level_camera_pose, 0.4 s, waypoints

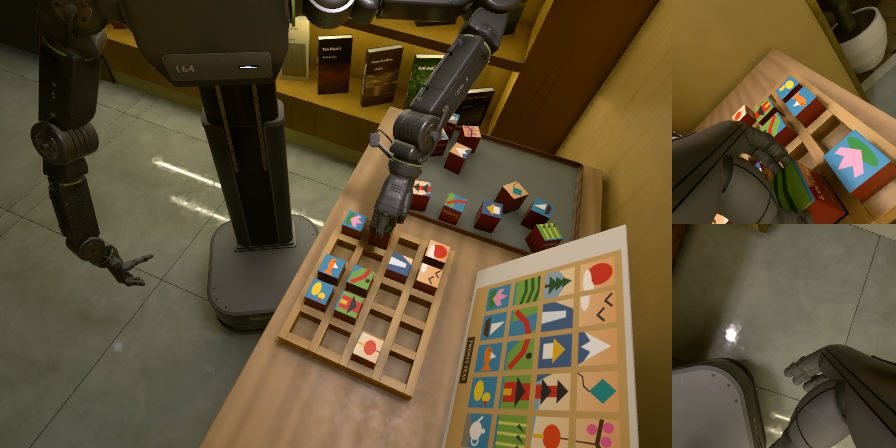R -521 1059 577, 62 61 49, -39 78 -48, 81, tips 13 -10 103, 18 89 104, 3 90 105, -11 90 102, -24 88 86. L 126 662 485, 1 100 -1, 39 0 92, 39, tips 13 -13 104, 20 -64 106, 6 -65 106, -8 -36 47, -18 -35 43. Base. Camera 1608, 4 81 59, 100 -4 0
R370765394562561549461578452081t500500500i500500500m500500500r500500500l500500500 L531665371501600499539500592039t500500500i500500500m500500500r500500500l500500500 B500500500

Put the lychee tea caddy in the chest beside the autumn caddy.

R370765394562562549461578451081 L531668371500600500540500592024t501482497i499509499m500508498r500501501
